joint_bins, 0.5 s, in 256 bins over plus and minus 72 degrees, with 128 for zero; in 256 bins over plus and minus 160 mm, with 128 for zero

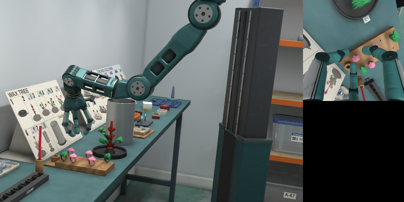R joints 25 31 69 -35 -88 -125, 474 -254 116, -16 6 -99, -7 100 7, 35, tips 0 -20 153, 27 15 152, -23 13 152. Torso joints 826. Base. Camera 567 1388 570, -22 -96 -19, -97 21 8

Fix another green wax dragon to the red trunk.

123 112 151 163 157 85 61 128 128 128 128 128 128 128 128 128 128 128 128 128
